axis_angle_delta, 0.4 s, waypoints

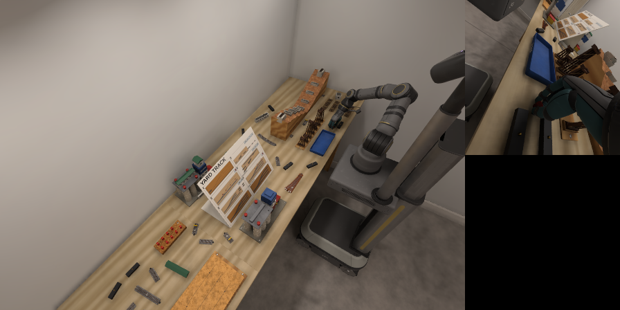R 312 -259 13, 0 0 -100, 41 91 0, 7, tips 13 29 105, 18 50 106, 3 48 106. Base. Camera 100 976 1091, 44 -49 -76, -80 -60 -8

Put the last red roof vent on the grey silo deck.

position: 0.0 0.1 2.3; gripper: 0.0; thumb: 0.0 0.6 -0.2; index: 0.0 -0.4 -0.1; middle: 0.1 -0.2 -0.1
base: 0.0 0.0 0.0
